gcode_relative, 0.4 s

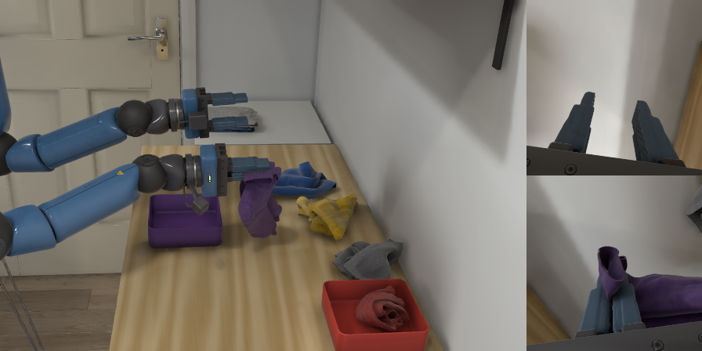R 645 35 1047, 100 6 2, 0 21 -98, 7. L 613 176 1118, 100 7 6, -5 -10 99, 43. Base. Camera 501 -1135 1590, 11 90 -43, 99 -11 3

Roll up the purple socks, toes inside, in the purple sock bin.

T1 G91 G1 X-0.2 Y-14.9 Z34.2 A-14.0 B0.4 C-2.9 S0.3
T2 G91 G1 X-41.9 Y2.4 Z-7.4 A11.5 B-1.1 C-3.1 S46.4
